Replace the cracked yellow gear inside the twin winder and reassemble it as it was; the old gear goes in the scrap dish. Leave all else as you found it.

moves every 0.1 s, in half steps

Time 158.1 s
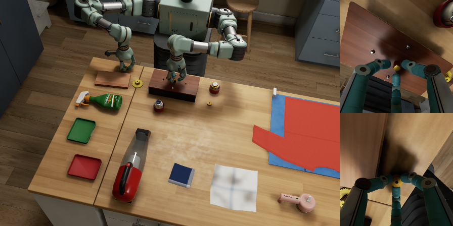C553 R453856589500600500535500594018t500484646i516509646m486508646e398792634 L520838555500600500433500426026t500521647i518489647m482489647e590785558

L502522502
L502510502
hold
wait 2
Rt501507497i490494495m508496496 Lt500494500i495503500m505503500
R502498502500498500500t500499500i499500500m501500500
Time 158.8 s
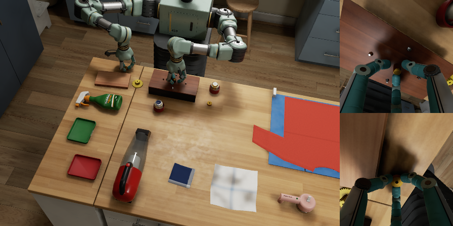C553 R453856589500600500535500594018t500483646i516509646m486508646e398792634 L520840555500600500433500426024t500520647i518490647m482490647e590787557

Rt500498500i501501500m499501500 Lt500494500i495503500m505503500
Rt500498500i502501500m498501500 Lt500494500i495503500m505503500
R502494502t500497500i503502500m497501500 Lt500500499i495503500m505503500
R504486501500500500500t500495500i504502500m495503500 Li495503499m501501499
R506462499500508500500i503502500e508474499 Lt500492497i493504496m508505496
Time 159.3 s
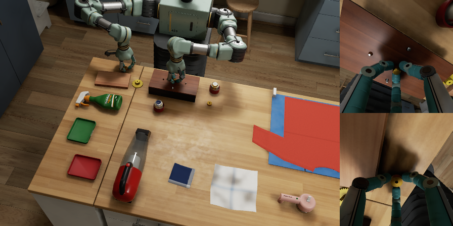C553 R453855589500600500534500594027t500479646i520511646m482510646e398792634 L520840555500600500433500426013t500516647i512493648m487493648e590787557

R512438496500522500500e513464494 L502494502t500481492i481510487m520512487
R534418482500544500500 L504478501t500478489i477513483m525514483
R561412467500564500500 L507460495
R589426453500574500500 L522458474t500479487i475515480m527517479
R606444444500578500500 L540468447t500481489i478513484m524515482
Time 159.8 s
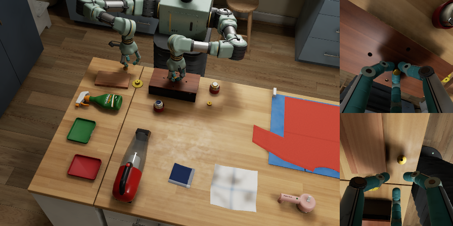C553 R461839584500600499565500576033t500476646i521512646m479512646e405782626 L521835553500600500433500426009t500512646i510494646m488493647e591784558

R615464438500580500500 L561480417500500500500
R617476436500580500500 L571488401t500480489i477514483m525516481
R615484436500580500500 L575494392t500478487i474515480m528517478
R615490436500580498500 L573496393t500476485i471517477m530519475
R613494437500580498500 L573502393t500475484i470518475m532520473
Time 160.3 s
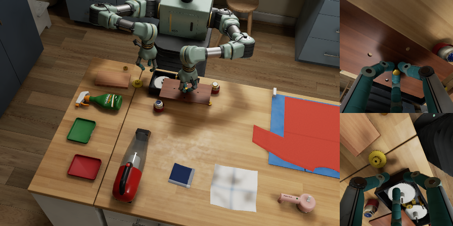C553 R487834569500600500597500524033t500476646i521512646m479512646e426778603 L536833531500600501433501426009t500512646i510494646m488493647e600782560

R606496442500574498500 L573510393
R587498453500562500500 L572528397i470517475
R565498465498546500500 L565548404
R536498482498526500500 L550572425
R513498494 L536586447
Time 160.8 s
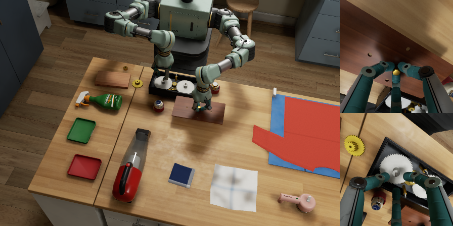C553 R506834558499600500598501481033t500476646i521512646m479512646e444779591 L551841508500600501433500426009t500512646i511495646m488493647e600787558

L518580475
R498498502500500498500 L507564491i475513479m524514479
L500536500
Lt500502503i500499503m499500503
hold
